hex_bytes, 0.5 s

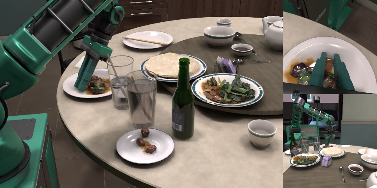R -234 567 1092, -44 86 -27, -54 -2 84, 18. Camera 589, -2 49 87, 100 4 0

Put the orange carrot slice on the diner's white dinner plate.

8048047F9800800800CBD
